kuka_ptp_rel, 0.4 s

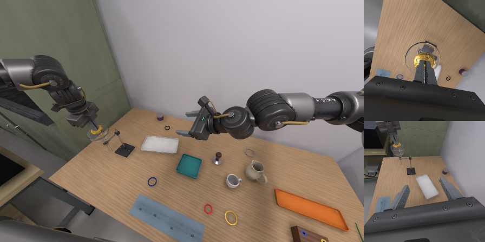R joints 101 26 -96 126 -31 -30 98, 491 58 383, 42 77 -48, 90 -30 30, 80. L joints 134 59 -138 107 -72 8 -139, 487 493 298, 15 8 -99, 99 -2 14, 4. Torso joints 768. Head 9 41. Camera 133 13 712, 74 11 -66, 15 -99 0

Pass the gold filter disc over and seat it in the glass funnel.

R: PTP_REL {A1 -0.19, A2 0.05, A3 -0.05, A4 0.04, A5 0.12, A6 -0.12, A7 -0.21}
L: PTP_REL {A1 -8.43, A2 -1.55, A3 0.99, A4 -7.14, A5 2.56, A6 4.05, A7 -4.28}
L: GRIP(0.3)
SET_torso({t1 1.2})
